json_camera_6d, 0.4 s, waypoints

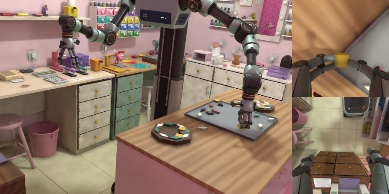R -449 -194 1613, -8 94 33, 80 26 -54, 126, tips 0 -75 146, 12 74 147, -12 74 147. L 485 147 1414, -8 94 33, 1 -33 94, 26, tips 0 24 130, 12 -19 131, -12 -19 131. Base. Camera 629, 8 -94 -33
{"right": {"position": [-0.449, -0.194, 1.613], "rotation": [0.595, -0.222, 0.772, 0.799, 0.261, -0.541], "gripper": 0.126, "thumb": [0.000, -0.075, 0.146], "index": [0.012, 0.074, 0.147], "middle": [-0.012, 0.074, 0.147]}, "left": {"position": [0.485, 0.147, 1.414], "rotation": [-0.997, -0.077, -0.013, 0.013, -0.328, 0.945], "gripper": 0.026, "thumb": [0.000, 0.024, 0.130], "index": [0.012, -0.019, 0.131], "middle": [-0.012, -0.019, 0.131]}, "base": [0.000, 0.000, 0.000]}

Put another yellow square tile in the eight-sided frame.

{"right": {"position": [-0.449, -0.194, 1.612], "rotation": [0.595, -0.222, 0.772, 0.799, 0.262, -0.541], "gripper": 0.126, "thumb": [0.000, -0.075, 0.146], "index": [0.012, 0.074, 0.147], "middle": [-0.012, 0.074, 0.147]}, "left": {"position": [0.345, 0.149, 1.371], "rotation": [-0.996, -0.087, 0.005, 0.033, -0.328, 0.944], "gripper": 0.011, "thumb": [0.000, 0.015, 0.126], "index": [0.012, -0.011, 0.128], "middle": [-0.012, -0.012, 0.128]}, "base": [0.000, 0.000, 0.000]}
